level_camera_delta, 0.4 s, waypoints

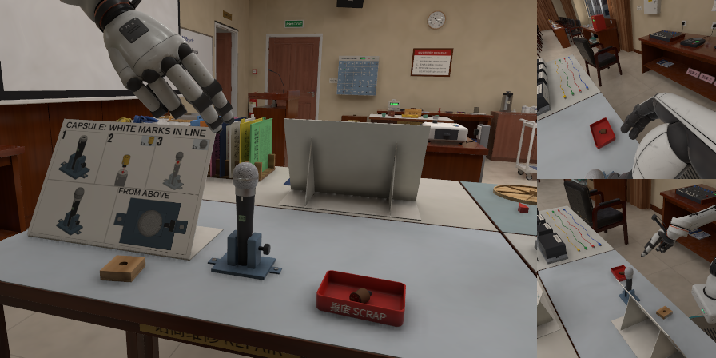R -98 46 673, 50 78 37, 44 14 -89, 72, tips 21 20 176, 33 114 178, 9 113 178, -14 57 94, -31 55 85. Camera 364, 1 23 97, 100 -3 0

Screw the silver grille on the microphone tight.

R499500499499499500501t500500500m500500500r500500500l500500500
